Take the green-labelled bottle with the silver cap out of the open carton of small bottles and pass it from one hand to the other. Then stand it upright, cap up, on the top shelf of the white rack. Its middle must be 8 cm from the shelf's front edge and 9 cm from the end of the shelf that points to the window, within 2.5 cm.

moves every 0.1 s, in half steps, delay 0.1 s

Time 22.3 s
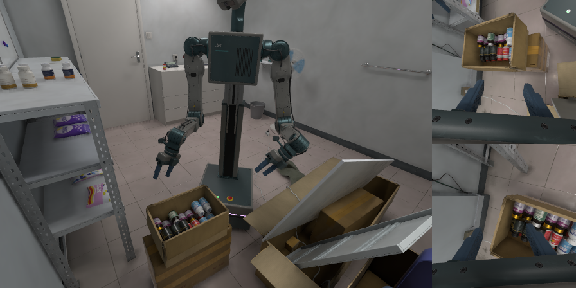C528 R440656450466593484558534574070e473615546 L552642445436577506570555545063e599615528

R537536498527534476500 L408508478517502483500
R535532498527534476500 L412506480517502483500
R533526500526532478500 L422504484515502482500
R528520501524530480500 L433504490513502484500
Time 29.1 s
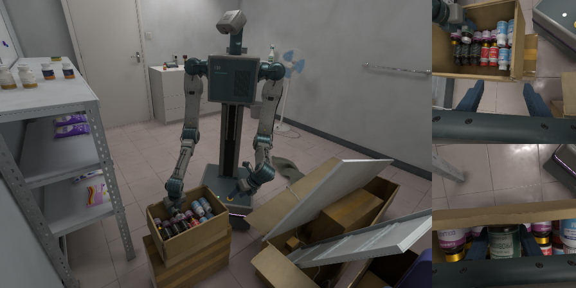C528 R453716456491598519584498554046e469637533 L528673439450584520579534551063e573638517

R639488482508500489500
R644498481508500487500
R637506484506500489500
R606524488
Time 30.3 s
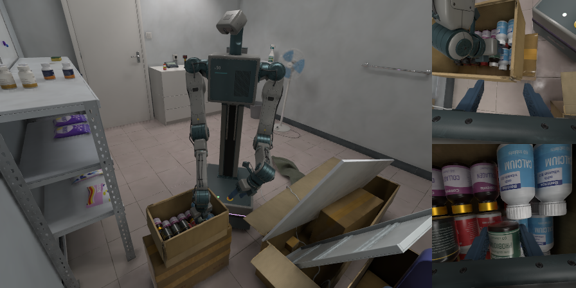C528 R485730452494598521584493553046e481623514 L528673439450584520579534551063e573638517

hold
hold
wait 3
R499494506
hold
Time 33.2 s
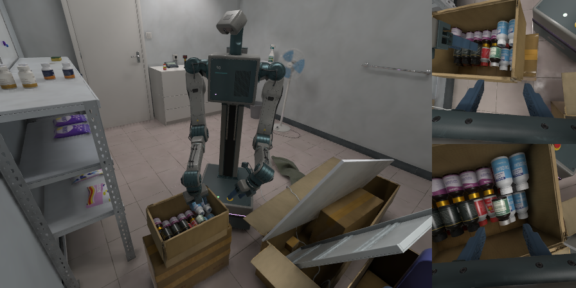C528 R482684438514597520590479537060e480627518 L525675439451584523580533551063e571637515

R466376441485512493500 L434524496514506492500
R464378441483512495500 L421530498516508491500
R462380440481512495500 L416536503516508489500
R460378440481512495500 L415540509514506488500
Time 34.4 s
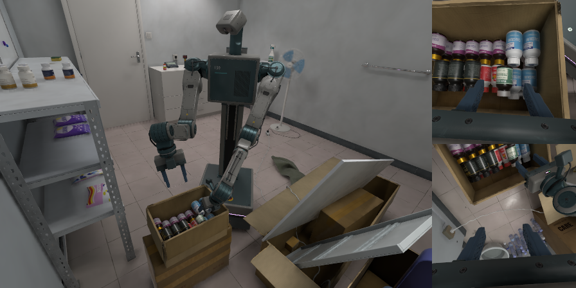C528 R463627411523596484595482527060e463610502 L490702446466587537586512550063e547618500

R461378459476508496500 L465572538491494496500
R464386465478508496500 L473562536492494499500
R472408473483506495500 L483546529492494499500e486468475
R481432482487506496500 L490532521e490466476
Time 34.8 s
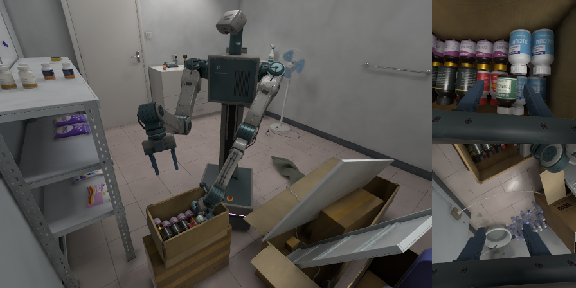C528 R457609404524593471595483525060e457603497 L485713452466588532584513552063e544613497

R490458490 L496516513e493474483
Le496484487
Le499492496
L503494505e500496498
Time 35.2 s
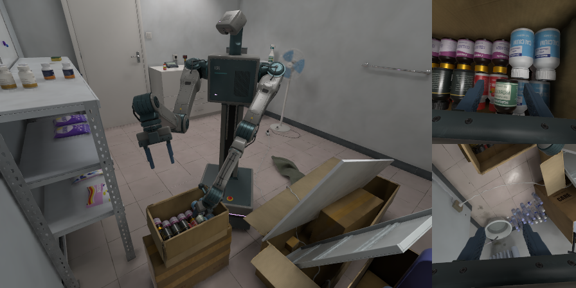C528 R455604403525591468595482524060e455601496 L484716453466589530584514553063e543610495

Le502500502
R502498502
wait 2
R504500501
L503494505e500488490
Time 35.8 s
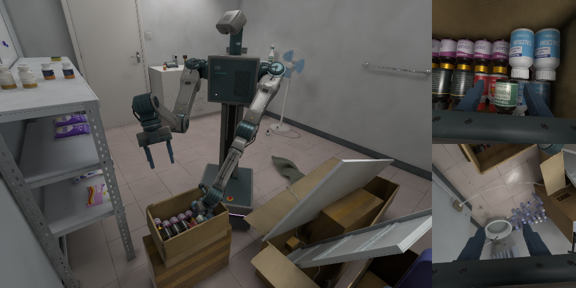C528 R455604403525591468595482524060e455601496 L484716453466589530584514553063e543610495

Le500486490
hold
hold
hold
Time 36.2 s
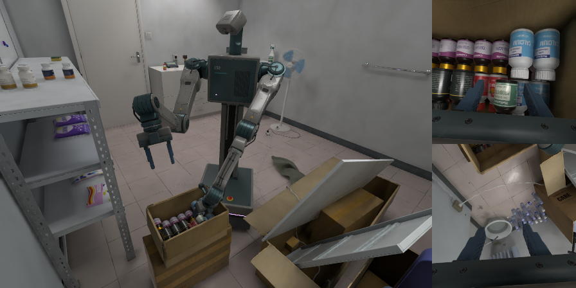C528 R456604402525591468595482524060e455601496 L484716453466589530584514553063e543608493

hold
R502500502 L503498505e502506502
R502512502e500512498 L503510505e502518502
R502532502e500530498 L503528505e501540504
R502548502e500546500 L504546503e503566515
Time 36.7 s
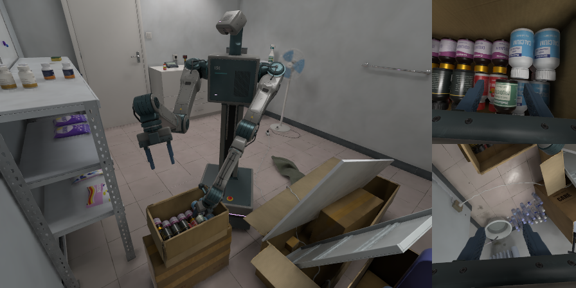C528 R456605403525591468595482524060e455603496 L484717453466589530584514553063e543610493

R502558500e500556500 L504556503e503576515
R502556500e500556498 L502556502e501568506
R502544502e500548498 L502544502e497540491
R502526502 L502524502e498520487
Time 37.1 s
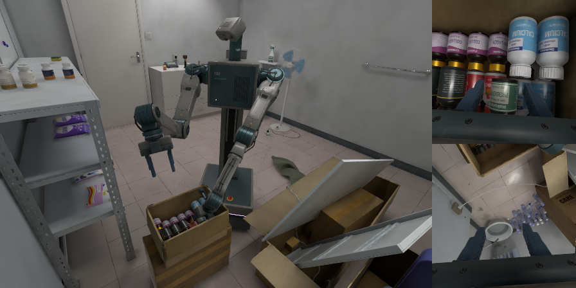C528 R456616402525591468595482524060e455613496 L484728453466589530584514553063e543621494

Le499506492
R502500502 L503498505
hold
hold
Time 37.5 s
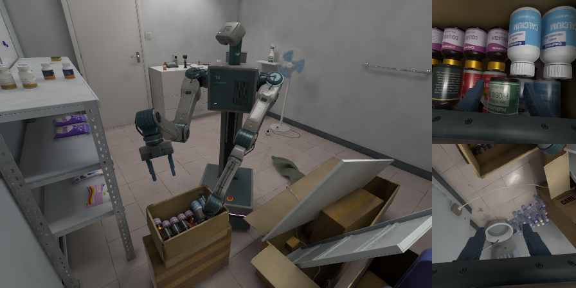C528 R456617403525591468595482524060e455614496 L484729453466589530584514553063e542621493

hold
hold
hold
hold
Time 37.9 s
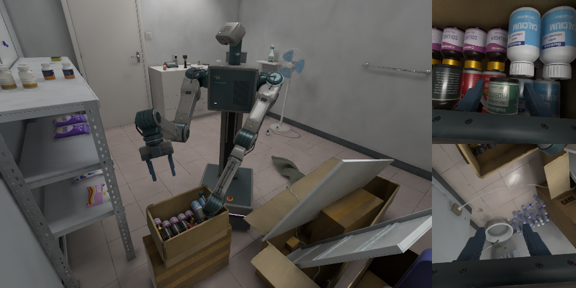C528 R456618403525591468595482524060e455614496 L484729453466589531584513553063e542621493

hold
hold
hold
hold
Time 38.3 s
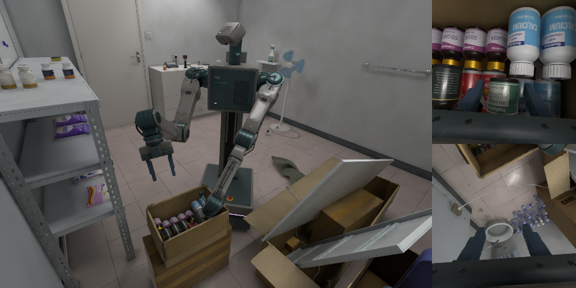C528 R456618403525591468595482524060e455614496 L484729453466589531584513553063e542621493

hold
hold
hold
hold
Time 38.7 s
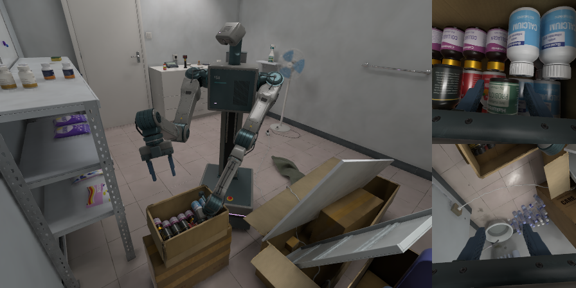C528 R456618403525591468595482524060e455614496 L484729453466589531584513553063e542621493

hold
hold
hold
hold
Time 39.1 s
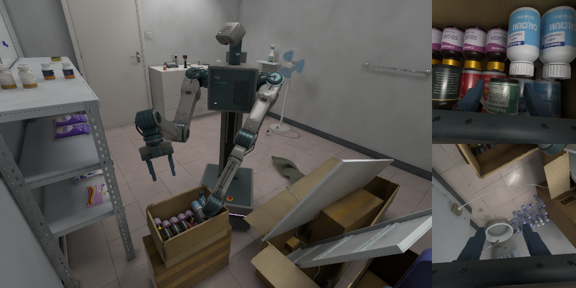C528 R456618403525591468595482524060e455614496 L484729453466589531584513553063e542621493

L501498504498500500460
L501498504498500500460
L501498504500500502460
L501498504500500502500
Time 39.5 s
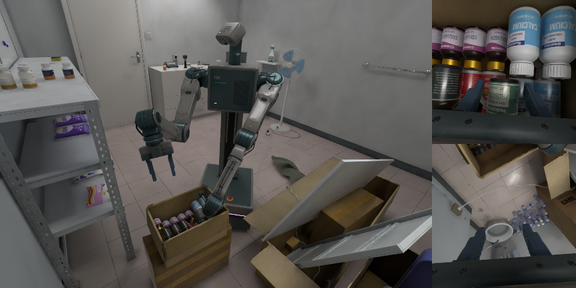C528 R456618403525591468595482524060e455614496 L484729453467589530584513553063e542621493

L503498505
L503496505500500502460
L503496505500500500490
L504496503500500500490
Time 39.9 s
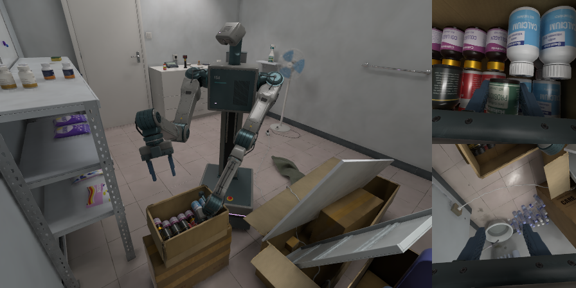C528 R456618403525591468595482524060e455614496 L484729453466589531584514553046e542621493

L501496504500500500490
hold
L501496504
hold
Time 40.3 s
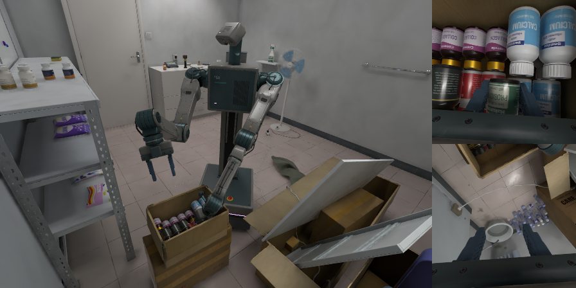C528 R456618403525591468595482524060e455614496 L484729453466589531584513553046e543622494

hold
hold
hold
hold
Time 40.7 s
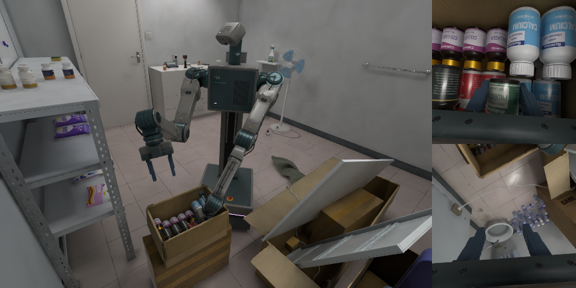C528 R456618403525591468595482524060e455614496 L484729453466589531584513553046e543623494

hold
R502496502
R502486502e500486498 L503484505e501480494
R502468502e500468498 L503468505e501462492
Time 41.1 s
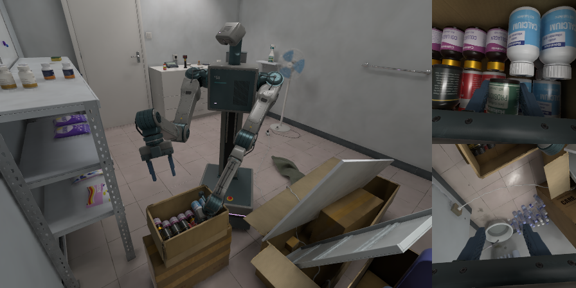C528 R456617403525591468595482524060e455614496 L484729453466589531584513553046e543622494

R502450502e500452498 L504448503e498442487
R502438502e501442496 L504436503e499440494
R502440502e500440498 L504436503e500442498
R502452502e500450500 L503448505e503460507
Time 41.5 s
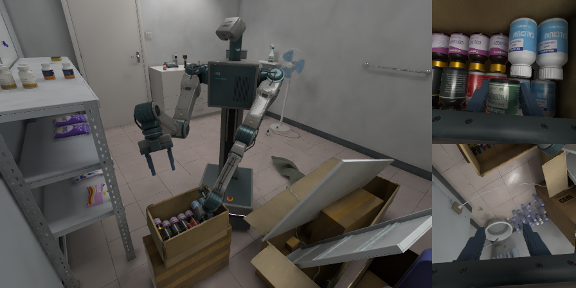C528 R456609403525591468595482524060e455606496 L484721453466589531584513553046e542612492

Re500468500 Le503480509
hold
hold
hold
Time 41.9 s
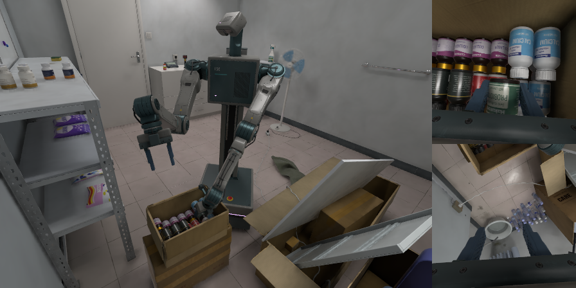C528 R456606403525591468595482524060e455603496 L484718453466589531584513553046e542610493

hold
hold
L496484497497504504500e504526525
L490472490497508508500e503526527
L479452480493514515500e501516518
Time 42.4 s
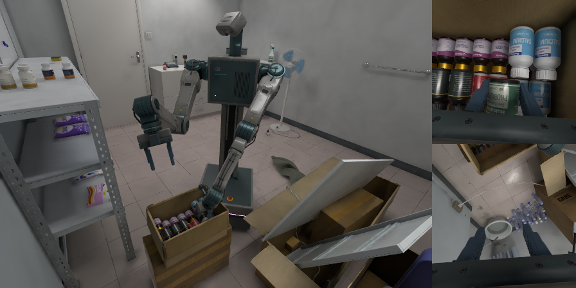C528 R456606403525591468595482524060e455603496 L483716452466589531585515551046e543612496

L469436470490522521500e495486491
L462422461487528526500e492466474
L459414456485530530500e492454464
L460408452482530531500e494458466
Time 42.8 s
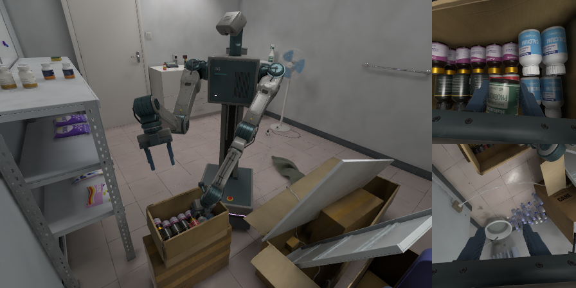C528 R456606403525591468595482524060e455603496 L478707447460586530588527540046e542609493

L462406451480530531500e496454467
L466406451479530529500e497460471
L470406450477530528500e497458469
L474408451477530528500e500466478
